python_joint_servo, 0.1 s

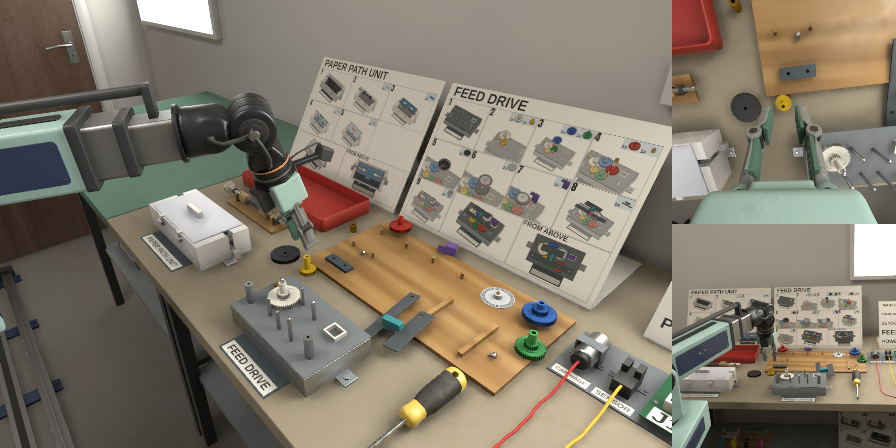R joints 27 93 36 42 7 -77 157, 597 -248 83, 30 -2 -95, -8 -100 0, 29. Torso joints 634. Base. Camera 203 -847 512, 54 68 -50, 77 -63 -4
arm.servo_j([0.468, 1.619, 0.036, 0.042, 0.116, -1.338, 2.746])
arm.gripper.move(0.029)
torso.move(0.634)
base.move(0.000, 0.000, 0.000)

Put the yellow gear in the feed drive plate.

arm.servo_j([0.464, 1.597, 0.036, 0.042, 0.119, -1.315, 2.748])
